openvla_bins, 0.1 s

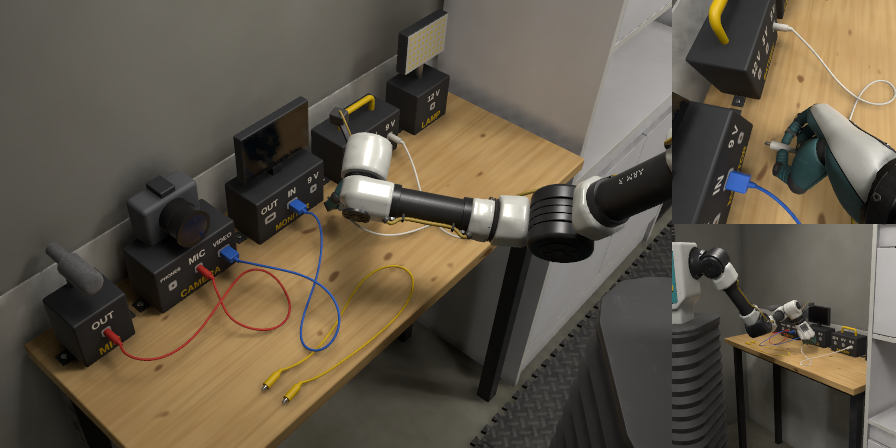R 2 -27 1442, -58 50 64, 70 -9 71, 1, tips 18 34 106, 19 56 108, 7 45 62, -10 43 56, -22 42 50. Base. Camera 1018, 1 -72 -69

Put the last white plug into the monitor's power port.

126 126 130 129 126 126 0 128 128 128 128 128 128 128 128 128 128 128 128 128 128 128 128 128 128
